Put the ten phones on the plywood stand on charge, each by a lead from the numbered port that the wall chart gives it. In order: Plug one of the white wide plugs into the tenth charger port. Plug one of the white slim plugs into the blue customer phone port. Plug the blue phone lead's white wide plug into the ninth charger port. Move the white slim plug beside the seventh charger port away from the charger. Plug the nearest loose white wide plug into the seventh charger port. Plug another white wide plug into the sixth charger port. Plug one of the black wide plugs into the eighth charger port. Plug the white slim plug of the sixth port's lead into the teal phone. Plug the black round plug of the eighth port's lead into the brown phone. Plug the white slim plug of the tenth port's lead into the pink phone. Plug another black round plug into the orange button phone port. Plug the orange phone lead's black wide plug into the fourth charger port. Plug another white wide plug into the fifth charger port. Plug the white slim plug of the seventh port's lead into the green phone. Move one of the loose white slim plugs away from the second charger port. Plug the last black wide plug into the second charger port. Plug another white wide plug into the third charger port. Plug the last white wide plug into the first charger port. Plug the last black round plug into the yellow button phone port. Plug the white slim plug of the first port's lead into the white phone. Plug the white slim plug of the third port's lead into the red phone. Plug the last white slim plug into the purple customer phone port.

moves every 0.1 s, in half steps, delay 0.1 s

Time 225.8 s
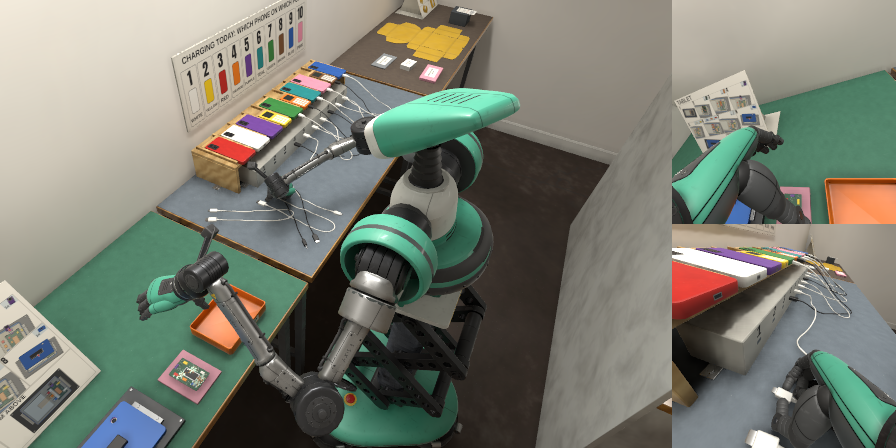C546 R457758526463591520548500588003t517533606i518559608m506543575r490540566l479539560e534693531 L423705377500598517600501497096t515512623i521394624m504394625r487393622l472396602e501711328

R500508500t502515492i503486492m500500497
R500502500t501514493m500500497r500500497l501501497
R502490500m500500497r500500497
R511480503t502514492m500500497l500500498
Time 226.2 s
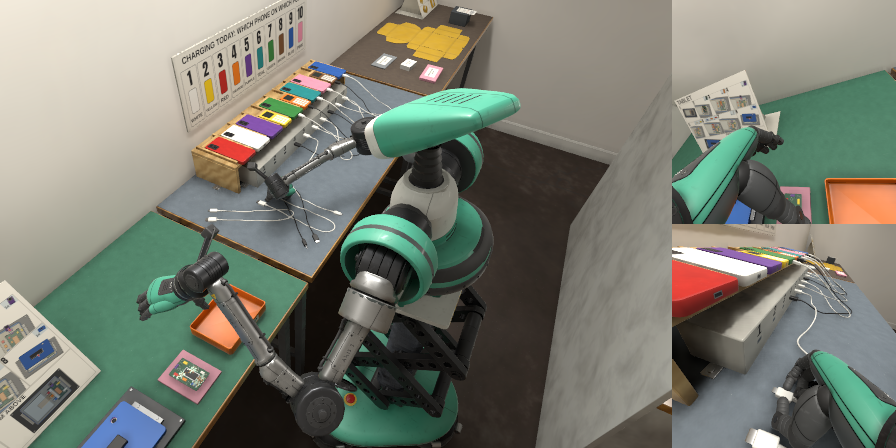C546 R457758525463591520547500588001t518534606i518558607m506543570r490540562l479540556e534693531 L423706377500598517600501498096t515512623i521394624m504394625r487393622l472396602e501711328

R522472507t501514493i503486493m500500497r500500497l500500498
R543472516t501509496i502490496m500500497l500500498e533480535
R563472528t500507497i501492497m500500497r500501497l500501498e551478547
R581480537500498500500t501508496i502491495m500500497l500501498e571482554
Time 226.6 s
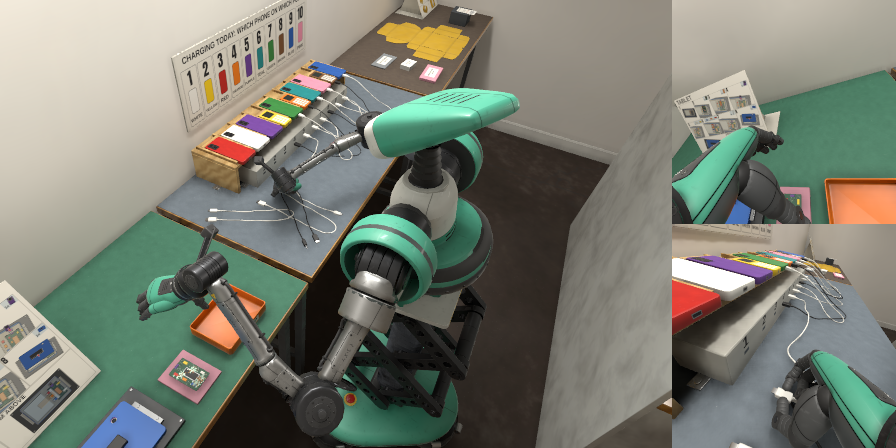C546 R464752528462590520547500588001t518534606i518558608m506543567r490540559l479540554e538691535 L423706377500598517600500497096t515512623i521394624m504394625r487393622l472396602e501711328

R593492541t501511495i502490494m500500497l500501498e583486553
R597498544t501512493i502488492m500501498r500501499e592486547
R601502543500498498500t502514492i503486491l500501499e597484542
R603502542t502516491i504485490m500501499r499501499e601482535
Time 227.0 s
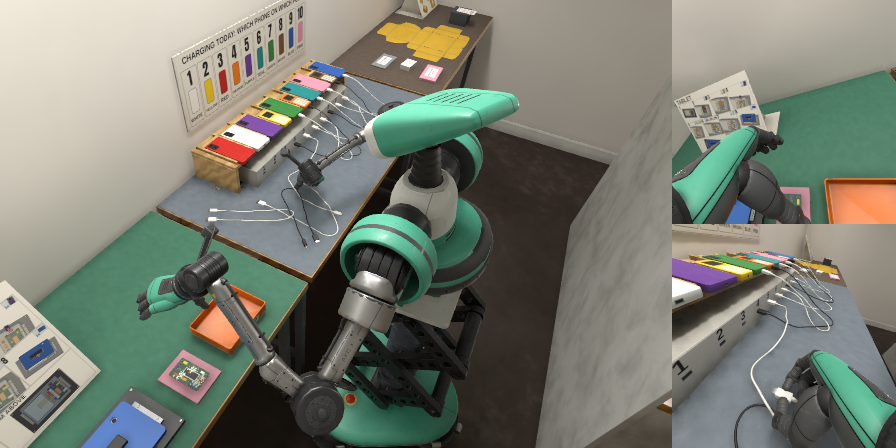C546 R483751537462590520546500589001t518534606i518558608m506544563r490541557l478541552e555687547 L423705377500598517600500497096t515512623i521394624m504394625r487393622l472396602e501711328

R601504541t502517490i504484489r499501499e603482526
R590508537
R580516532500498500500r500501499
R560520524i503484490
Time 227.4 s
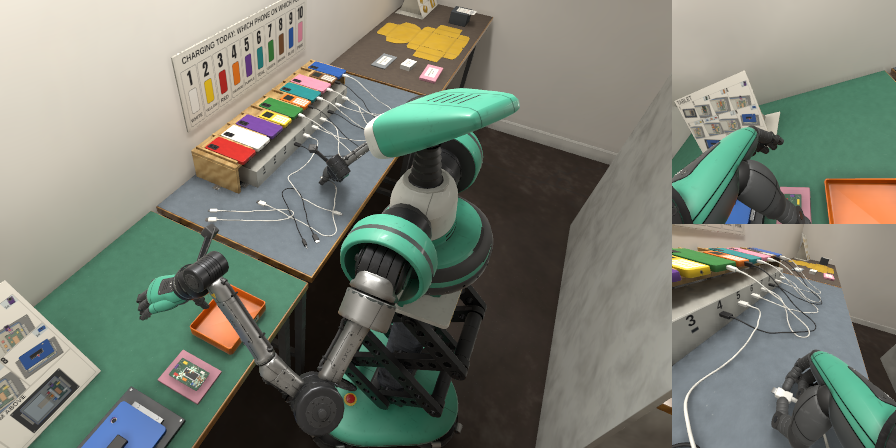C546 R504752545462591519545500589002t518534606i518558608m506545563r490542556l478542551e577683552 L423705377500598517600501497096t515512623i521394624m504394625r487393622l472396602e501711328

R537524518t501512494i503488493m500501500r500501499
R518522508t501509495i502491494l500500499
R507514504t500507497i498493496
R502506501i496493495
